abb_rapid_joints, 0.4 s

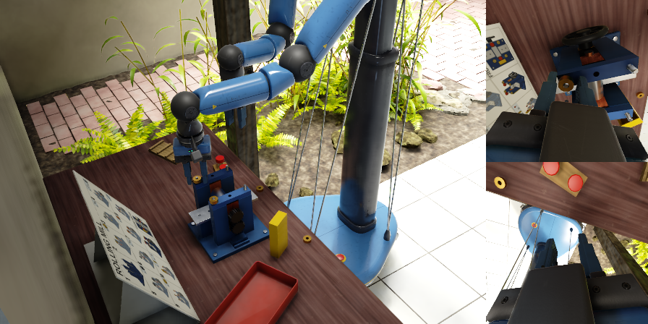R joints -30 6 100 0 -106 0, 418 -20 965, 0 0 -100, 50 -87 0, 35. L joints -3 38 53 0 -91 -112, 651 189 975, 0 0 -100, -90 43 0, 32. Torso joints 828. Base. Camera 987 1169 1778, -35 -72 -60, -87 48 -7
T_ROB_R: MoveAbsJ [-30.1,6.2,100.0,-0.1,-106.4,0.1], vmax, fine, tool0;
T_ROB_R: g_MoveTo 34.6;
T_ROB_L: MoveAbsJ [-2.8,38.0,53.4,-0.1,-91.2,-112.4], vmax, fine, tool0;
T_ROB_L: g_MoveTo 31.7;
Set_torso [827.5];
Set_base [0.0,0.0,0.0];

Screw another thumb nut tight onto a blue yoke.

T_ROB_R: MoveAbsJ [-30.1,6.1,100.1,-0.1,-106.4,0.1], vmax, fine, tool0;
T_ROB_L: MoveAbsJ [-3.4,36.7,60.9,0.0,-97.6,-110.1], vmax, fine, tool0;
T_ROB_L: g_MoveTo 39.7;
